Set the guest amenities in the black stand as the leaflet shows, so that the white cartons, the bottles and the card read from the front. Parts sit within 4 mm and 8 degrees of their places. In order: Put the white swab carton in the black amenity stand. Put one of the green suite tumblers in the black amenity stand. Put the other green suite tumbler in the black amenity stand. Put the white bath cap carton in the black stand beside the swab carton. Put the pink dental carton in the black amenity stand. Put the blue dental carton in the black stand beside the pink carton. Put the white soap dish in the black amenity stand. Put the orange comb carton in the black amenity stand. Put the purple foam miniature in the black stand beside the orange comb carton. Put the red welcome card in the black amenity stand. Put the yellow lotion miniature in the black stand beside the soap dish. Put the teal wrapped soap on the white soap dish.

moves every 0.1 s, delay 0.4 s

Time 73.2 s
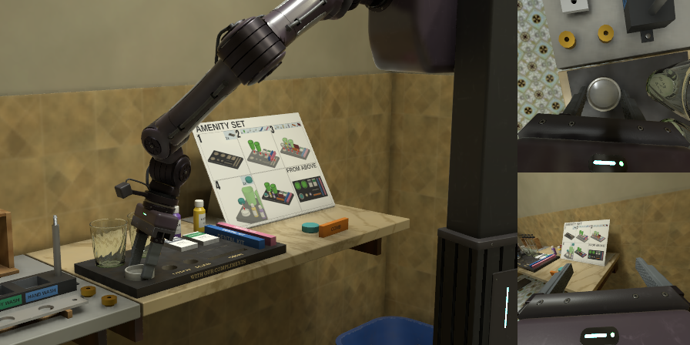C511 R642563748405507529529503596110e705488693 L439616599472594483448500585057e496506559

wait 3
L500499500
hold
hold
L500500499
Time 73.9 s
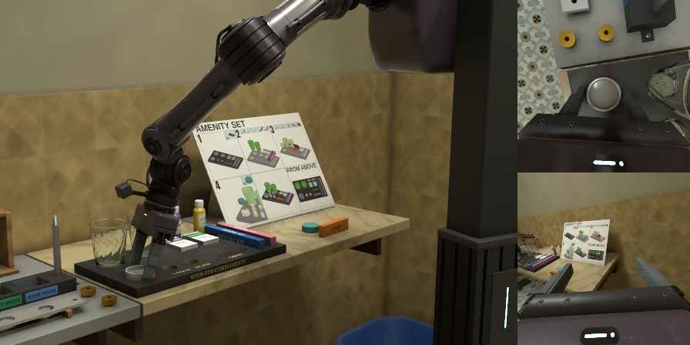C511 R642563748405507529529503596110e705488693 L439616599472594483448500585072e496506559

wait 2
L501491500
L504482503
L514482512502499498500
L526487522503498497500e508506498
L534491530504497496500e510513500
L538494535505497495500
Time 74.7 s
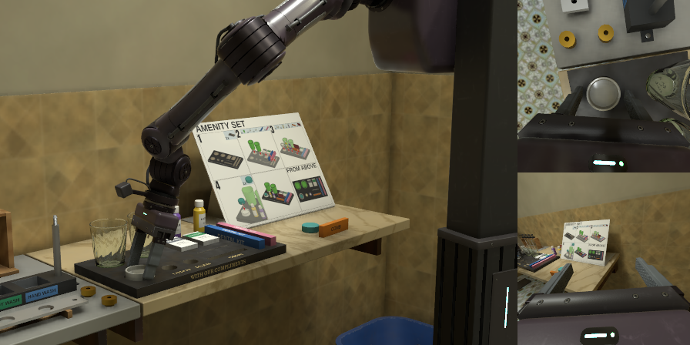C511 R642563748405507529529503596110e705488693 L439614599472594483448500585072e496505558

L540495536505497495500
L540496536505497495500
L540497536505497495500
L540498536505497494500
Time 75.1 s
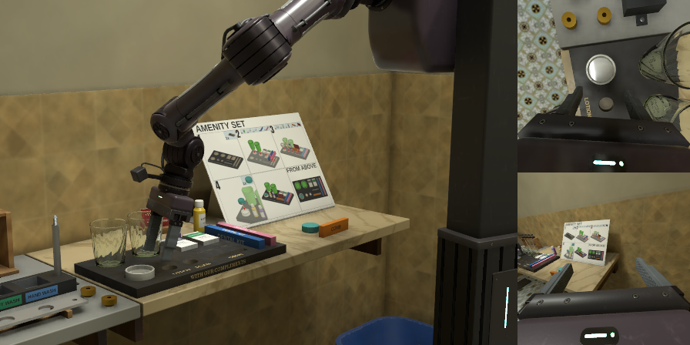C511 R642563748405507529529503596110e705488693 L451608610477596487445498583072e499509558

L540498536505497494500
L540498536505497495500e510523517
L540498536505497495500e512524519
L540499536505497494500e503518520
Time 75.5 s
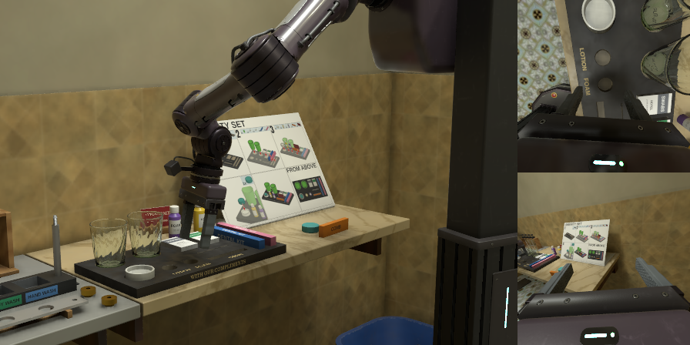C511 R642563748405507529529503596110e705488693 L471607628486599494440496580072e502517562

L540499537505497494500e490509521
L540499537505497494500e483504523
L539499535505497494500e489508524
L539499535505497494500e496512525
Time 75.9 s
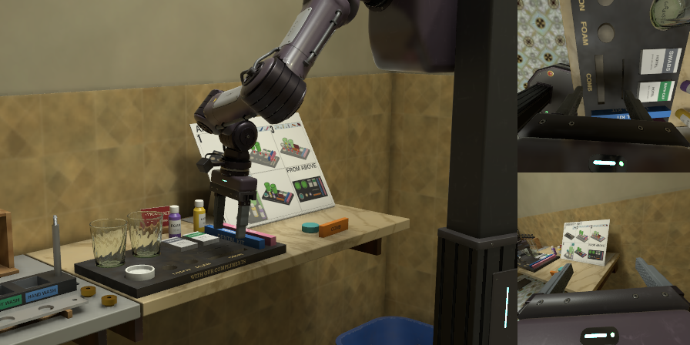C511 R642563748405507529529503596110e705488693 L486606643493600500437495577072e505526570

L541499536505497494500e501514527
L540499536504497494500e509516528
L539499536504497494500e516519527
L540499536505497494500
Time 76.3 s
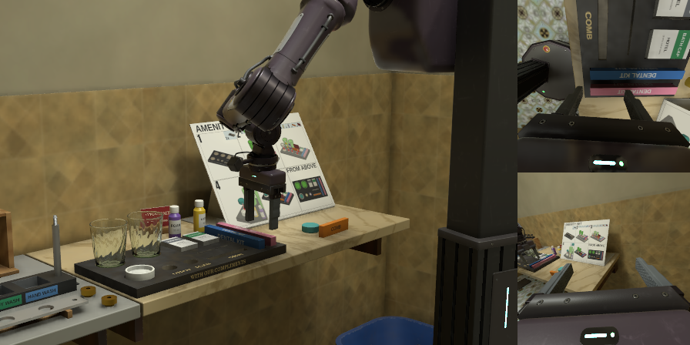C511 R642563749405507529529503596110e705488693 L504606659501600507433495574072e501530581

L540500535504497494500
L539500535504497494500
L537501534504497495500
L534503531504497495500
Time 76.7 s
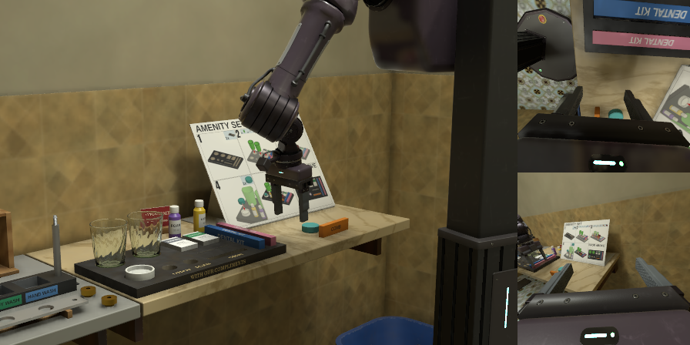C511 R642563749405507529529503596110e705488693 L524606678510598515429497570072e506538592

L527504524503498496500
L519505517503498497500
L509504508
L503501501
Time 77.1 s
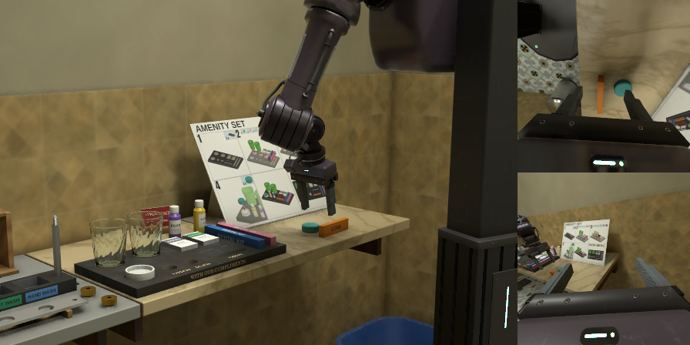C511 R642563749405507529529503596110e705488693 L539606692516597520426499567072e514543603

hold
hold
hold
hold
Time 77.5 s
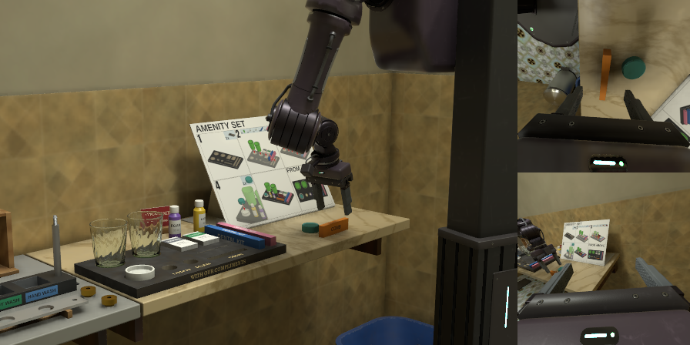C511 R642563748405507529529503596110e705488693 L546608698519595523424500565072e515543606

L499500498
hold
hold
hold
L499499499500500500460
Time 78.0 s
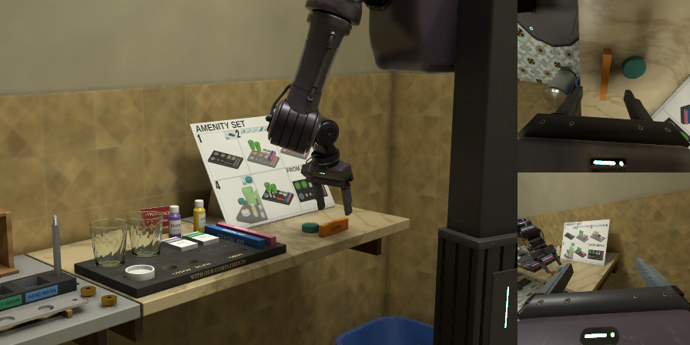C511 R642563748405507529529503596110e705488693 L546608698519595523424500565072e515543606

L499499499500500500460
L500499499500500500460
hold
L500500499500500500468
hold
